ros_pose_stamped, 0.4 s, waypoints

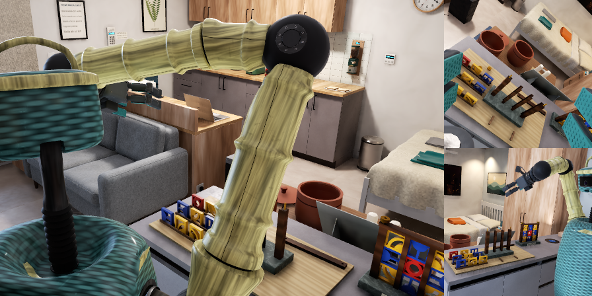R 502 20 563, 78 -44 -45, -31 -89 33, 112. Base. Camera -429 -320 821, 93 12 -36, 15 -99 4
pose: {position: {x: 0.5022, y: 0.0197, z: 0.5635}, orientation: {x: 0.850, y: -0.060, z: 0.472, w: 0.225}}
gripper: {position: 0.1119}
base: {forward: 0.0000, left: 0.0000, turn_left: 0.000}

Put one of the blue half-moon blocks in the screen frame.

pose: {position: {x: 0.4155, y: -0.0678, z: 0.4842}, orientation: {x: 0.926, y: -0.009, z: 0.289, w: 0.241}}
gripper: {position: 0.1120}
base: {forward: 0.0001, left: 0.0000, turn_left: 0.000}
